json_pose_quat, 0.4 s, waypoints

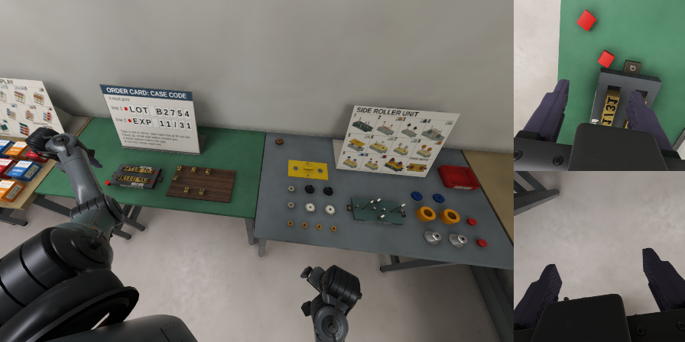R 350 -101 922, 0 0 -100, 0 -100 0, 94. L 55 834 976, 1 0 -100, 82 57 0, 67. Base. Head 42 59. Camera 211 46 1666, 39 35 -85, 67 -74 0
{"right": {"position": [0.350, -0.101, 0.922], "rotation": [0.000, -1.000, 0.000, 0.000], "gripper": 0.094}, "left": {"position": [0.055, 0.834, 0.976], "rotation": [0.002, 0.461, 0.887, 0.001], "gripper": 0.067}, "base": [0.000, 0.000, 0.000], "head": [0.734, 1.021]}

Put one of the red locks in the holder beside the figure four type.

{"right": {"position": [0.350, -0.100, 0.922]}, "left": {"position": [0.028, 0.849, 1.007], "gripper": 0.037}, "head": [0.731, 1.022]}
